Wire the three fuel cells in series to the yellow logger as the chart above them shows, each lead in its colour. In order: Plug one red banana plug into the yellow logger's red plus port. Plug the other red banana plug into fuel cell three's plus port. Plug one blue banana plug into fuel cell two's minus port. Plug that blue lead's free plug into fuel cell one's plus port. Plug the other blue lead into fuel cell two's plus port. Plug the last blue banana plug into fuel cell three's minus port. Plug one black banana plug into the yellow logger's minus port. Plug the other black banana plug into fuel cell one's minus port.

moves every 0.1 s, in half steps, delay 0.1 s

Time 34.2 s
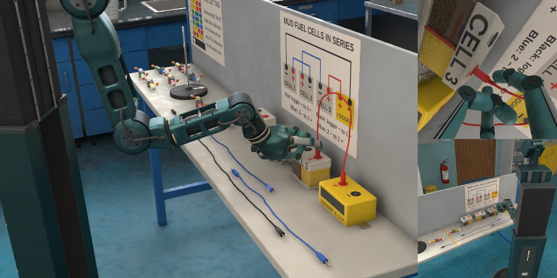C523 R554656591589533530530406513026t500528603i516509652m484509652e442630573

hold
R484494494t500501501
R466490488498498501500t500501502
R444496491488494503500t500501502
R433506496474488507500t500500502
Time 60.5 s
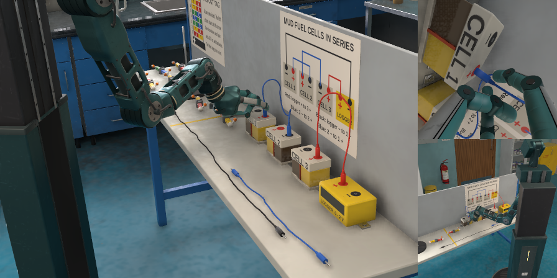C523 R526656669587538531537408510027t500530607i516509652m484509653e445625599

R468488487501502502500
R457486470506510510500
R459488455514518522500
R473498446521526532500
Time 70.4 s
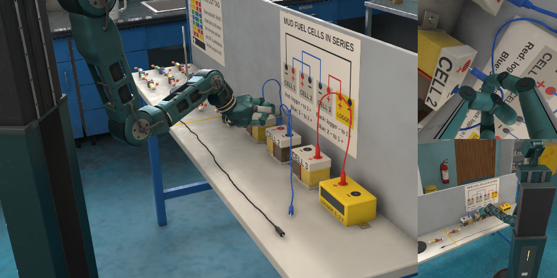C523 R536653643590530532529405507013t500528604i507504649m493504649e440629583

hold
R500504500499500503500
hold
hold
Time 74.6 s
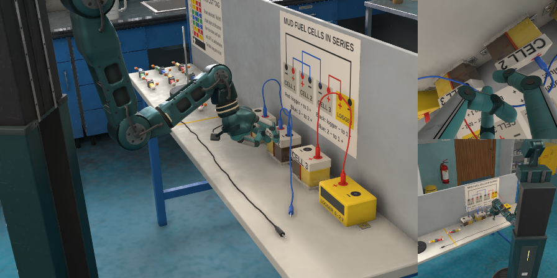C523 R528661612568569525541436565027t500530607i516509652m484509652e440630579

R523520399446474530500
R523514402448474531500
R522510405448474534500
R521504415450476537500
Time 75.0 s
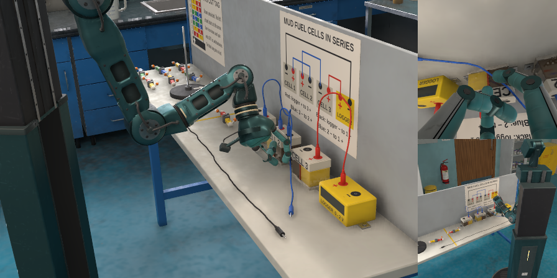C523 R531666591547588508535474590027t500530607i516509652m484509652e450627581

R519500426452478540500
R518494439453482545500
R516490451454488544500
R513486465460492538500
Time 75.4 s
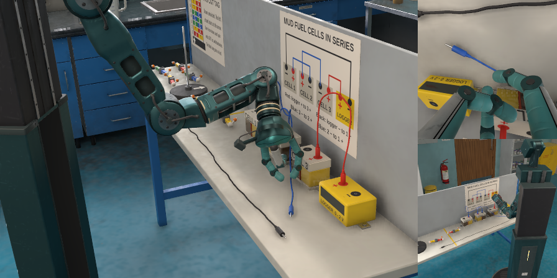C523 R534667574520596481521514597027t500530607i516509652m484509652e464622583

R508490476468492532500
R506502480477494524500
R503514482485498514500
R500512488492500505500
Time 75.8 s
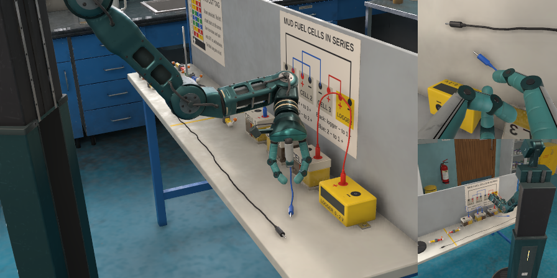C523 R536665567498591459508541591027t500530607i516509652m484509652e475615587

hold
R500500500
hold
R501504497
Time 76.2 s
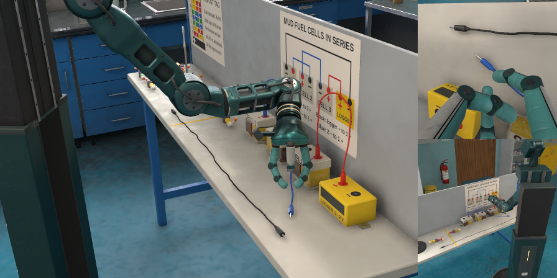C523 R536667565496590456507544589027t500530607i516509652m484509652e477613588

R499516487
R498532478503500501500
R498544478
R499544487
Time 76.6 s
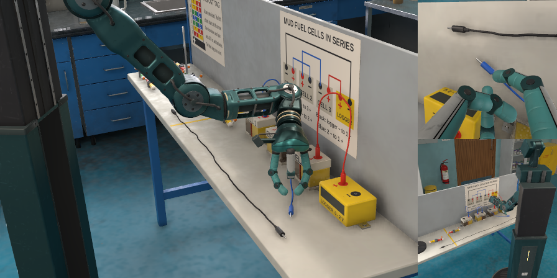C523 R535672562496590457507543590027t500530607i516509652m484509652e477614586

R500534496
R502522499
R500514500
R500510500
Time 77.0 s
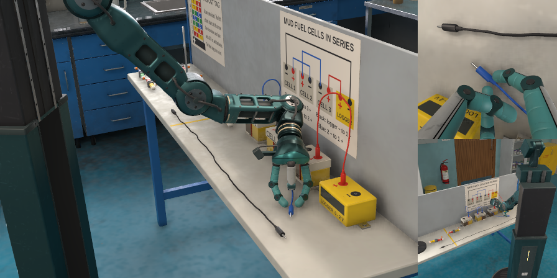C523 R535678561496590457507543590027t500530607i516509652m484509652e478613586

hold
Ri500500501
Ri500500502m499501502
Rm498501502
Ri493496500m507496500
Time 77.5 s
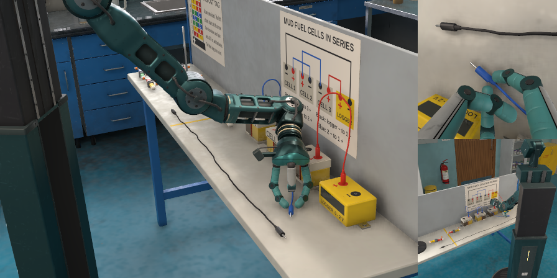C523 R536679561496590457507543590026t500530607i515508652m485509652e479612586

Ri486492492m514492492
Ri488493493m512493493
Ri491495494m509495494
Ri493496496m507496496
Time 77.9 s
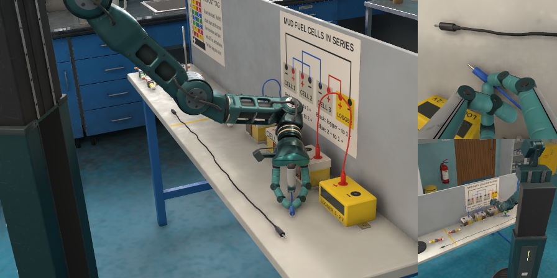C523 R535679561496590457507543590016t500530607i508505650m492505650e479612586

hold
R500500500
Rt500499497
hold
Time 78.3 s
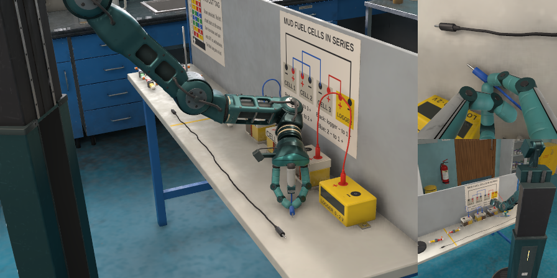C523 R535679561496590457507543590016t500530607i508505650m491505650e479612586

hold
hold
Ri490494494m511494494
Ri487492491m513492491
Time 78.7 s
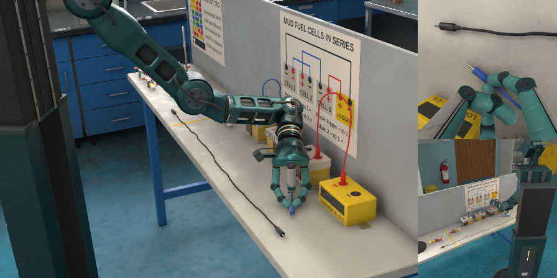C523 R535679561496590457507543590015t500529604i508505650m491505650e479612586

Rt500500501
Rt500501502
Rm511494493
Rm511494493
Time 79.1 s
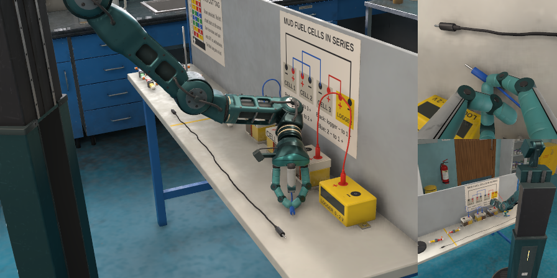C523 R535679561496590457507543590013t500529605i506504649m493504649e479612586

Rt500499498m511494493
hold
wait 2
R498482501
R498464504502500496500
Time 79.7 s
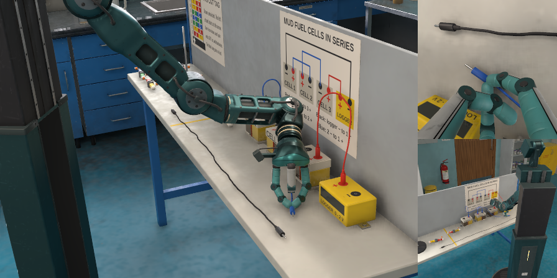C523 R535679561496590457507543590012t500528604i506504649m493504649e479612586

R496456517511502484500
R491454530519506471500
R489450535528508463500
R498446537536510456500
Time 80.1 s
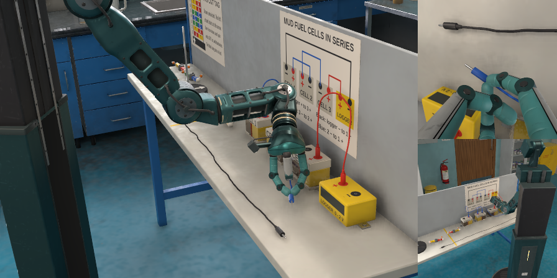C523 R535671565506593464513535593012t500528604i506504649m493504649e470618584

R524434530540510455500
R551422520541510457500
R569414508540510458500
R578410500536510460500
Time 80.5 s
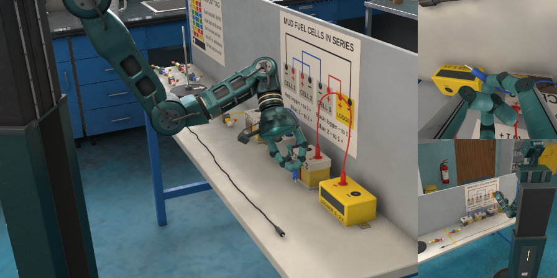C523 R540657572535593489526502596012t500528604i506504649m493504649e463623581

R581406496533510462500
R575404499533512462500
R554408518536514460500
R528416537542516459500
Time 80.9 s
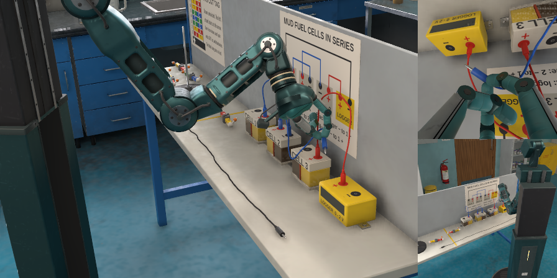C523 R557637572560580507530469590013t500528604i506504649m493504649e471619578

R491436560546518461500
R458458579549518466500
R437490591554516473500
R433518588558514479500
